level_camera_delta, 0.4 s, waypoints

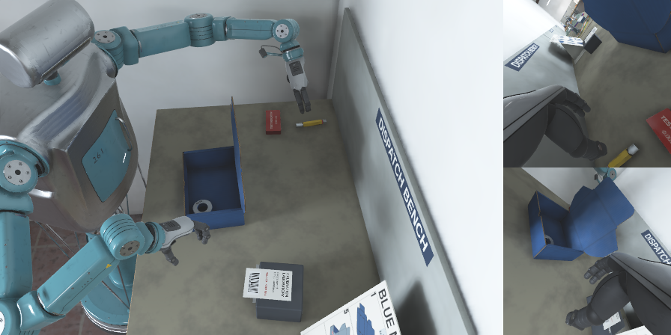R -182 901 513, 16 99 -5, 70 -8 71, 67, tips 15 5 124, 21 88 125, 4 88 126. L 124 903 1037, 20 98 2, -21 2 98, 62, tips 15 -8 124, 21 -86 126, 4 -85 125. Base. Camera 1046, -3 76 65, 100 3 0

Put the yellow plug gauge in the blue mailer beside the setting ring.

R500500500500500500499t500500501i500500500m500500500 L500500500500500500507t500520499i494480498m502542455 B500500500
